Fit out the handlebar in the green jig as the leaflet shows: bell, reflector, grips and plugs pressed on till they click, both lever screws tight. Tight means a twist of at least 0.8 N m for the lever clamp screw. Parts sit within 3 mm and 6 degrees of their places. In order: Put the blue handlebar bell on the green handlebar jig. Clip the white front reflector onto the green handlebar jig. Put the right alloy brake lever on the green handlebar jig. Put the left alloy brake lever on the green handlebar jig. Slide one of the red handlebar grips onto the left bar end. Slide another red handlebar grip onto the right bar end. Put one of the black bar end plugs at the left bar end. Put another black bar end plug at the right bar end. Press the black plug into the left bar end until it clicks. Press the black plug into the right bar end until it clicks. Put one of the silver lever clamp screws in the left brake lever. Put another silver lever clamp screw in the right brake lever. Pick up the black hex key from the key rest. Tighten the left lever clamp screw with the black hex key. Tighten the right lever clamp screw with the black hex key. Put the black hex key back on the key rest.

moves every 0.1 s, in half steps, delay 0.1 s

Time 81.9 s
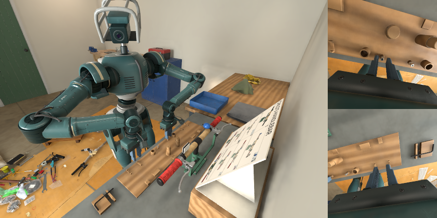C530 R467633370500600500435500424022e396572347 L505656434500600500435500424021e555580486

hold
hold
L500498500500500500478
hold
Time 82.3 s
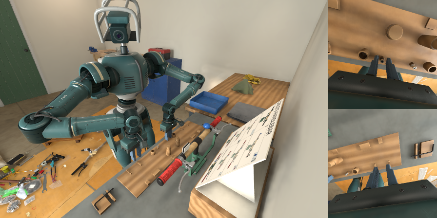C530 R467633370500600500435500424022e396572347 L505658434500600500435500424021e555581487

hold
hold
hold
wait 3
R506502511 L500480500
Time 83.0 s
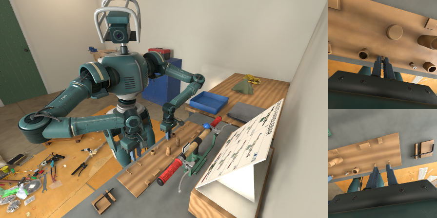C530 R467633370500600500435500424022e396572347 L505658434500600500435500424008e555581486

R512502523e522502497 L500458500
R518504534e532504495 L506442500
R524504540e543506496 L517440500
R528506550e552516499 L538438500
